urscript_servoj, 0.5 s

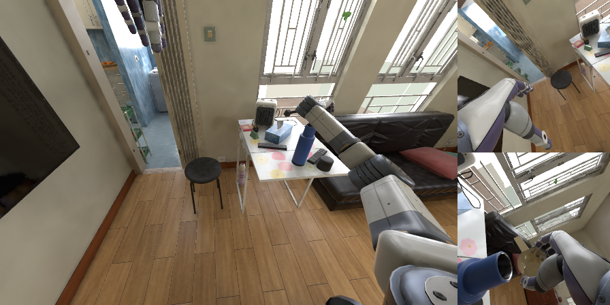R joints 68 52 -46 62 -2 -76 39, 663 -677 1035, -4 -67 -74, 66 -58 48, 50, tips 15 11 125, 21 77 126, 4 77 125, -13 71 121, -28 72 109. L joints 144 12 -92 72 106 -96 60, 485 -6 1349, 0 0 -100, -100 0 0, 96, tips 15 12 123, 21 -106 124, 4 -106 125, -13 -107 122, -28 -104 102. Torso joints 632. Camera 133 -26 1357, 76 -24 -61, -30 -95 0
servoj([1.1789, 0.9022, -0.8029, 1.0811, -0.0336, -1.3223, 0.6839]) # right
rq_move(121) # right
set_thumb([0.015, 0.011, 0.125]) # right
set_index([0.021, 0.077, 0.126]) # right
set_middle([0.004, 0.077, 0.125]) # right
set_ring([-0.013, 0.071, 0.121]) # right
set_little([-0.028, 0.072, 0.109]) # right
servoj([2.5209, 0.2065, -1.6134, 1.2487, 1.8482, -1.6832, 1.0518]) # left
rq_move(0) # left
set_thumb([0.015, 0.012, 0.123]) # left
set_index([0.021, -0.106, 0.124]) # left
set_middle([0.004, -0.106, 0.125]) # left
set_ring([-0.013, -0.107, 0.122]) # left
set_little([-0.028, -0.104, 0.102]) # left
set_torso([0.632])

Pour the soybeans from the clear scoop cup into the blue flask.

servoj([1.2185, 0.9319, -0.6238, 1.1470, 0.1860, -1.3904, 0.7169]) # right
rq_move(159) # right
set_thumb([0.015, 0.025, 0.124]) # right
set_index([0.021, 0.069, 0.125]) # right
set_middle([0.004, 0.072, 0.124]) # right
set_ring([-0.012, 0.071, 0.122]) # right
set_little([-0.027, 0.073, 0.109]) # right
servoj([2.5209, 0.2080, -1.6135, 1.2498, 1.8481, -1.6831, 1.0516]) # left
